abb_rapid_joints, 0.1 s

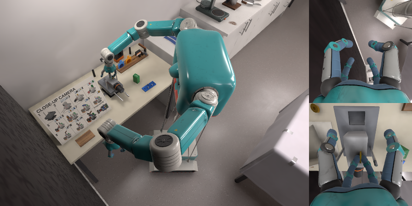R joints 65 37 -77 63 80 -71 -142, 553 -251 971, 2 -1 -100, -100 -1 -2, 67, tips 0 -72 123, 71 0 123, 0 8 123, -8 0 123. L joints 99 76 -114 105 -76 62 -68, 440 373 1133, 0 0 -100, -29 -96 0, 53, tips 0 33 123, 33 0 123, 0 -33 123, -33 0 123. Torso joints 644. Base. Camera 289 725 2064, -4 -56 -83, -100 1 4
T_ROB_R: MoveAbsJ [65.1,37.5,-77.5,62.6,79.7,-70.8,-141.7], vmax, fine, tool0;
T_ROB_R: g_MoveTo 66.5;
T_ROB_R: Set_thumb [0.0,-71.6,123.4];
T_ROB_R: Set_index [71.1,0.0,123.3];
T_ROB_R: Set_middle [0.0,8.4,122.8];
T_ROB_R: Set_ring [-8.1,0.0,122.7];
T_ROB_L: MoveAbsJ [99.1,76.3,-113.8,104.7,-75.7,62.1,-67.9], vmax, fine, tool0;
T_ROB_L: g_MoveTo 53.1;
T_ROB_L: Set_thumb [0.0,33.1,122.9];
T_ROB_L: Set_index [32.7,0.0,122.8];
T_ROB_L: Set_middle [0.0,-33.4,123.2];
T_ROB_L: Set_ring [-33.0,0.0,122.8];
Set_torso [644.2];
Set_base [0.0,0.0,0.0];

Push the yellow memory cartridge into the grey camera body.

T_ROB_R: MoveAbsJ [65.0,36.8,-78.1,62.2,78.6,-70.5,-141.0], vmax, fine, tool0;
T_ROB_R: g_MoveTo 52.1;
T_ROB_R: Set_index [70.5,0.0,123.2];
T_ROB_R: Set_middle [0.0,-7.4,113.8];
T_ROB_R: Set_ring [8.4,0.0,112.8];
T_ROB_L: g_MoveTo 53.0;
T_ROB_L: Set_index [32.3,0.0,122.9];
T_ROB_L: Set_middle [0.0,-33.3,123.2];
T_ROB_L: Set_ring [-32.9,0.0,122.8];
